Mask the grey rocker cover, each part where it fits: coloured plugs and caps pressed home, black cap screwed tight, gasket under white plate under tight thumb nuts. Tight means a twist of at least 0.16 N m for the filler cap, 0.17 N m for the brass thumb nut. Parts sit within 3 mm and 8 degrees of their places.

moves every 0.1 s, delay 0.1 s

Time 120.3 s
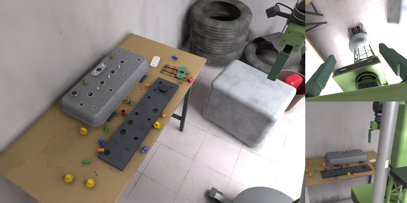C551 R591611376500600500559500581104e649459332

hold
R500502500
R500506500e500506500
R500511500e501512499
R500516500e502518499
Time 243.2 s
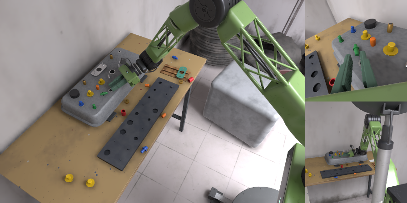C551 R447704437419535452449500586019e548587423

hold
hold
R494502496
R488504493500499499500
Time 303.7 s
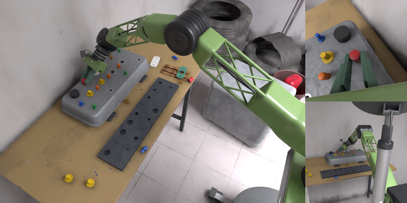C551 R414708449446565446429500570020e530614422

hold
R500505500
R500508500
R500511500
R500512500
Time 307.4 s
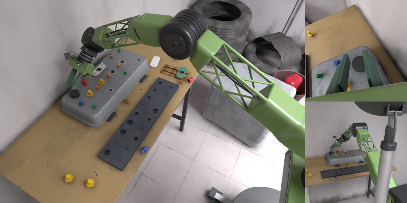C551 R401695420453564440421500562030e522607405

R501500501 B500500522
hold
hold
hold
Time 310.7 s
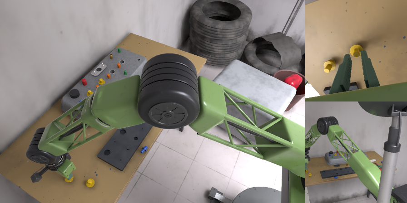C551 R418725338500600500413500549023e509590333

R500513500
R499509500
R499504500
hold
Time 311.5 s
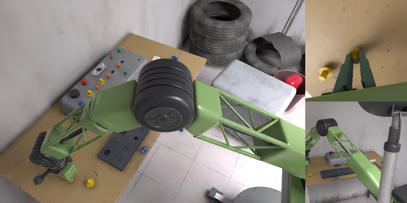C551 R417729338500600500413500549014e507593333

hold
hold
hold
hold
R500494500
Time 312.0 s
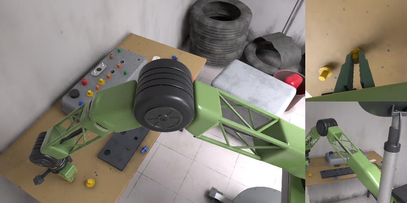C551 R417729338500600500413500549013e507593333

R500486501
R501473504
R503463509
R506457522
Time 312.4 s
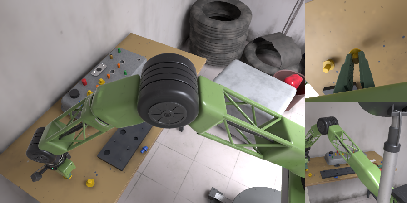C551 R418718340500600500413500549013e511587334

R508458535
R510465546
R511473551
R512482555
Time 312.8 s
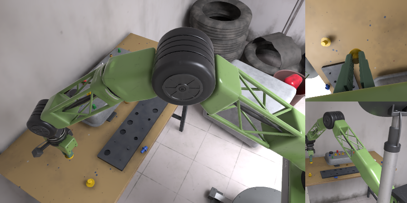C551 R422703358500600500413500549013e518578344

R512487557
R513492558
R513496559
R513497559
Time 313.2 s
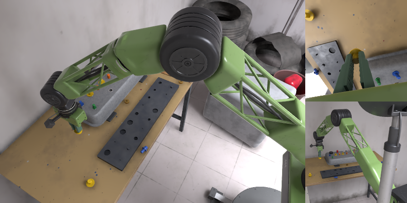C551 R427699383500600500413500549013e523576358

R512497559
R513498559
R513498559
R513497559
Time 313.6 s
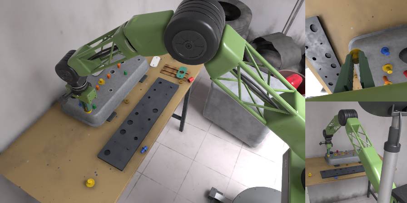C551 R433698408500600500413500549013e526577373

R513497559
R513497559
R513497559
R512497559
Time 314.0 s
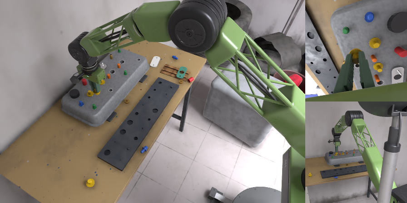C551 R438696433500600500413500549013e530580387

R513498559
R513499559
R513499558
R511505553
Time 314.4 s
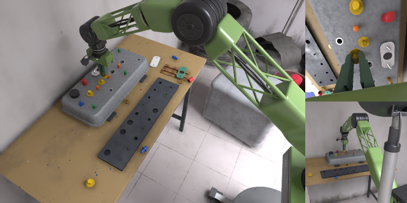C551 R444696458500600500413500549013e533587402

R510511545
R507517532
R504521519
R501518508
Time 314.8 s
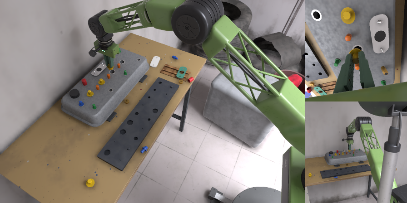C551 R447702473500600500413500549013e534595411

R501513502
R500505500
R500501500
hold
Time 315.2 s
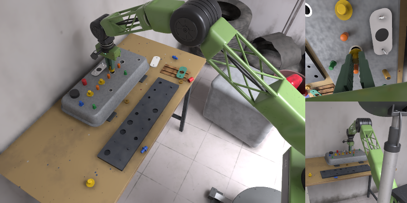C551 R447706474500600500413500549013e533596412

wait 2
R500501499500500501500
R501503499
R501504500
R500505500
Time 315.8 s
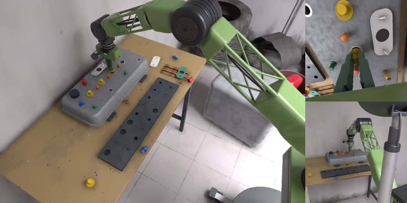C551 R447706473499600500413499549013e534596412

R500506500
R500506500
R500506500
R500506499
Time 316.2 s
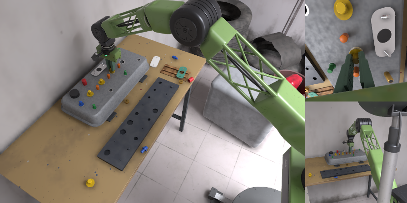C551 R447709474499600500413499549013e533597413

R500505500
R500505500
R500504500
R500500500
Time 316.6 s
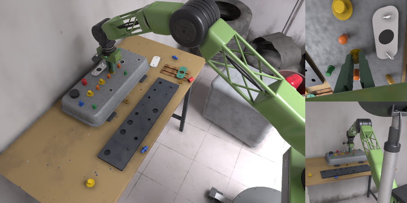C551 R447711474499600500413499549013e533598413

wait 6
R500503500
R500506500
R500508500
R500510500
R500511500
R500512499
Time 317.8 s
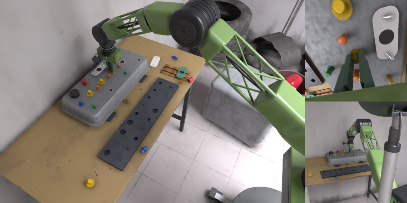C551 R447711474499600500413499549013e533598413

R500513499
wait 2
R500515500
R500517500
R500519500
R500520499
R500520499499500500500
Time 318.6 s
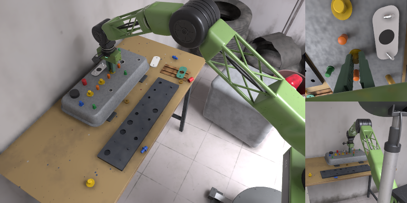C551 R447711474499600500413499549013e532598413

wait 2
R500514499
R500508499
R500504499
R500501500
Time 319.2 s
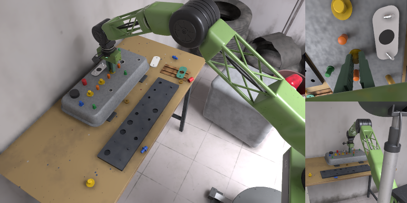C551 R447711474499600500413499549013e533598413

R500500500
R500500499500500500510
hold
R500500500
